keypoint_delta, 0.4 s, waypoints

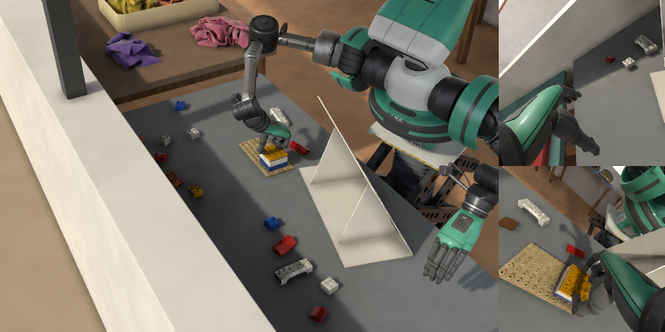R 81 1128 1473, 0 100 2, 88 -1 47, 32, tips 15 14 115, 16 79 117, 6 43 72, -10 40 64, -22 39 57. L 453 1042 943, 0 100 -1, 72 0 70, 96, tips 15 12 123, 21 -106 124, 4 -106 125, -13 -107 122, -28 -104 102. Base. Camera 1189, 0 63 78, 100 0 0

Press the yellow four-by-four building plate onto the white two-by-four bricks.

R500498500506500501494501494t501507491i501493491m500500503r500500502l501500502 L500500500 B500500500
